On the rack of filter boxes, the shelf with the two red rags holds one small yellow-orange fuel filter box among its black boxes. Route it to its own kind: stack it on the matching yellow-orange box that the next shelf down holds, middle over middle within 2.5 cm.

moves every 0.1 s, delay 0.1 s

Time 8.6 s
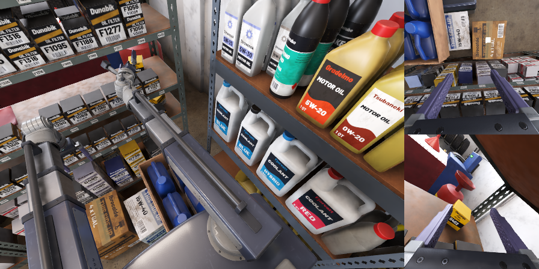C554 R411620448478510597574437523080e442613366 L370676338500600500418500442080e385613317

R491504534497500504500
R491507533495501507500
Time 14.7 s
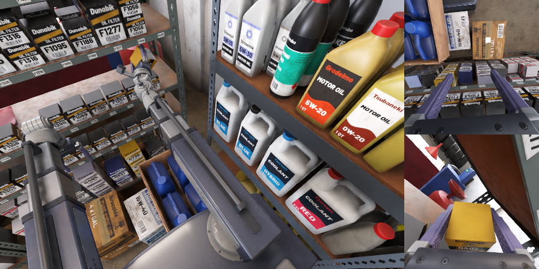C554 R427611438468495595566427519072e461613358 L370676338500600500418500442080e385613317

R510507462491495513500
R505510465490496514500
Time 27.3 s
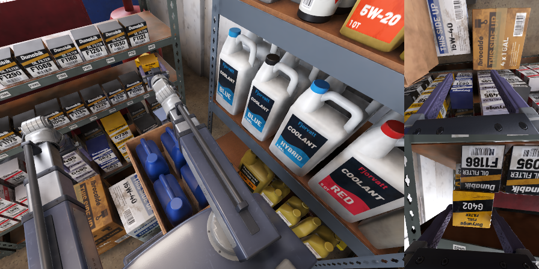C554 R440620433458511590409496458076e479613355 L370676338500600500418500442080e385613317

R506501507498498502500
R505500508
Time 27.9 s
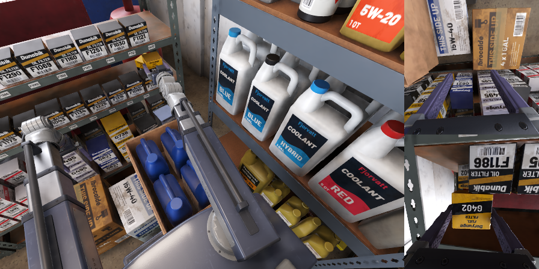C554 R442621438454511588411492455072e481613361 L370676338500600500418500442080e385613317

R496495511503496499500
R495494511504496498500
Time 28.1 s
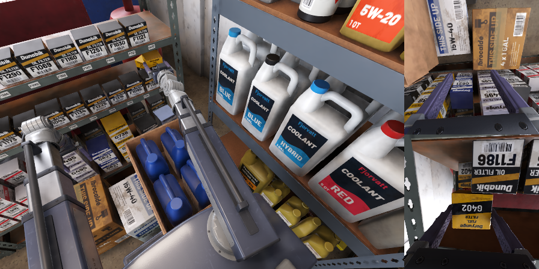C554 R442620440452510587412494452072e482613364 L370676338500600500418500442080e385613317

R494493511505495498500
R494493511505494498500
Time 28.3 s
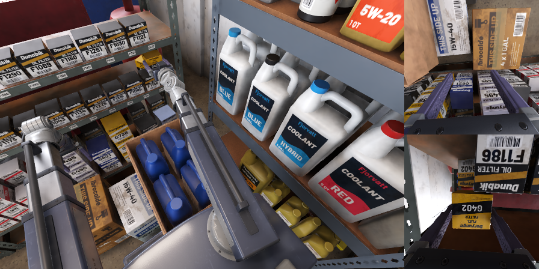C554 R441619442450509586413496450072e482613365 L370676338500600500418500442080e385613317

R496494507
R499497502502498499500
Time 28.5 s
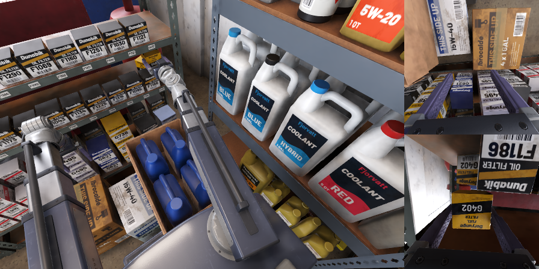C554 R440618445446507584416499446072e482613369 L370676338500600500418500442080e385613317

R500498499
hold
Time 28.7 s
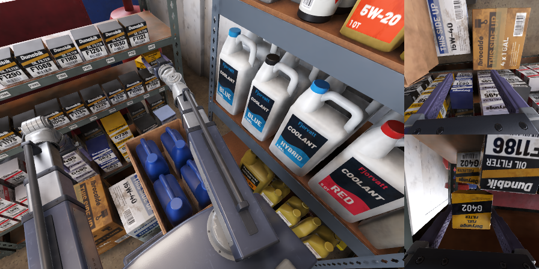C554 R439618446445506583416500445072e483613370 L370676338500600500418500442080e385613317

hold
R495498507500500502500
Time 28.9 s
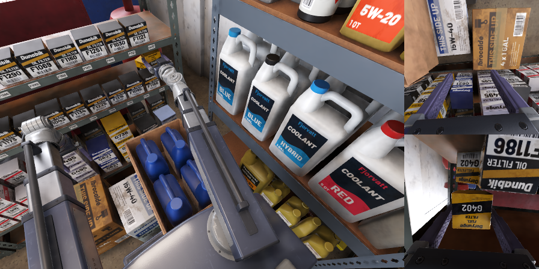C554 R439618446445506583417501445072e483613370 L370676338500600500418500442080e385613317

R490497514
R487496519500499502500
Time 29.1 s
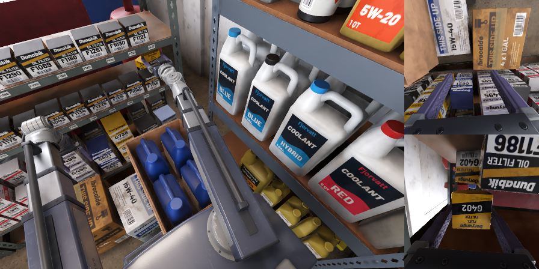C554 R437617448445506583417499445072e481613373 L370676338500600500418500442080e385613317

R487496519500499503500
R488496518500499503500
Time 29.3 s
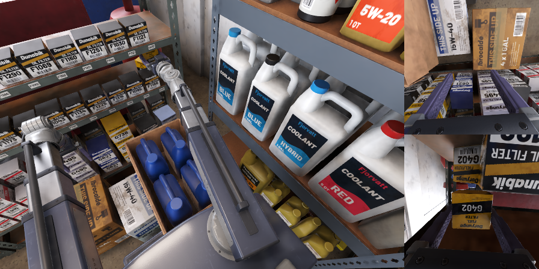C554 R435617452444505583417498444072e480613375 L370676338500600500418500442080e385613317

R488497517500499502500
R489500516499499502500
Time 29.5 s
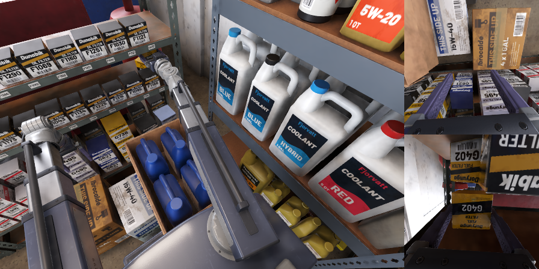C554 R432616455444504582417496444072e478613380 L370676338500600500418500442080e385613317

R489504515497499501500
R492509511496500498500
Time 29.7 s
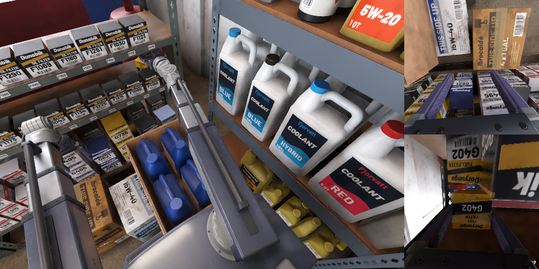C554 R430617459443505582418495443072e476613384 L370676338500600500418500442080e385613317

R495513507495500497500
R498509503496500498500
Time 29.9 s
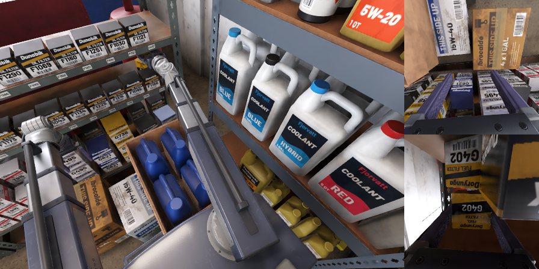C554 R428619461443509582418494443072e474613387 L370676338500600500418500442080e385613317

hold
hold
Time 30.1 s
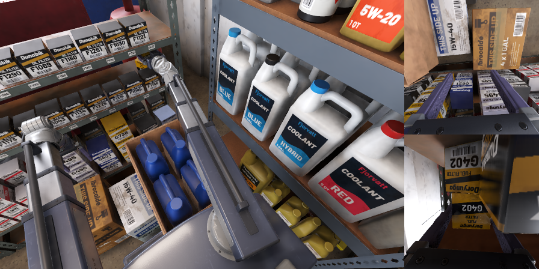C554 R428621462443512581418494443072e473613388 L370676338500600500418500442080e385613317

hold
R500500500500500499510
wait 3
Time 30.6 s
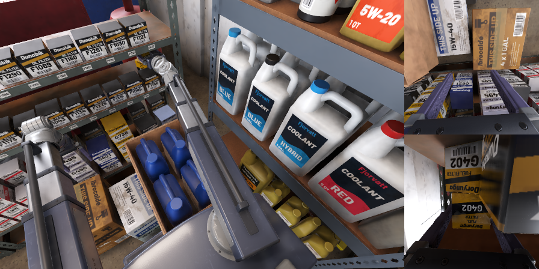C554 R428621462443512581418494443072e473613388 L370676338500600500418500442080e385613317

R500500500
hold
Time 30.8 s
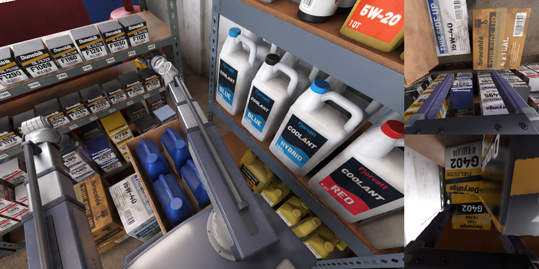C554 R428621462443512581418494443080e473613388 L370676338500600500418500442080e385613317

R503499495
R509498487500500501500
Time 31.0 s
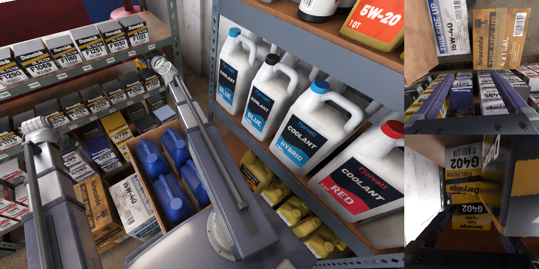C554 R428621462443512581418495443080e473613388 L370676338500600500418500442080e385613317

R515498479
R518498473
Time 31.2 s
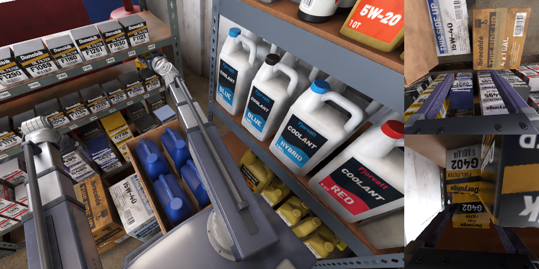C554 R429621460443512581418494443080e475613386 L370676338500600500418500442080e385613317

R520499470
R522499468
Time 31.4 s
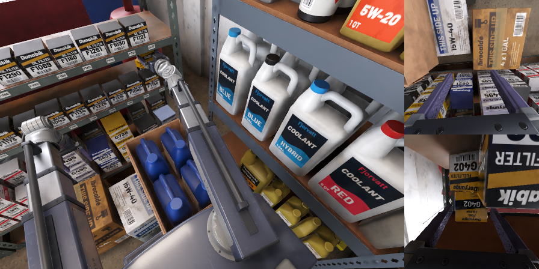C554 R433621454443512581418494443080e478613380 L370676338500600500418500442080e385613317

R523499466
R524499464
